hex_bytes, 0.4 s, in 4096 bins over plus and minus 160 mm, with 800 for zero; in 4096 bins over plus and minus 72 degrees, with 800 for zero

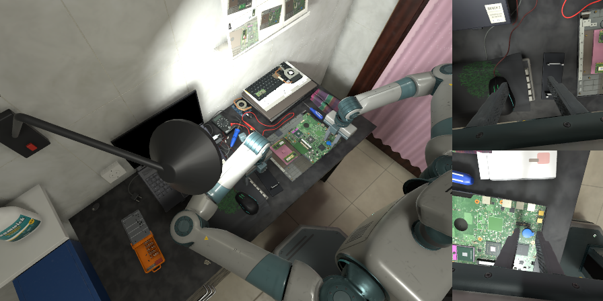R 436 1099 622, 0 100 0, 63 0 -78, 33. L 62 1012 419, 0 100 0, 77 1 64, 80. Base. Camera 1131, -5 88 47, 100 5 0

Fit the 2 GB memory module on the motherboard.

58071B7537FE7F95679C4800800800800800800605800800800
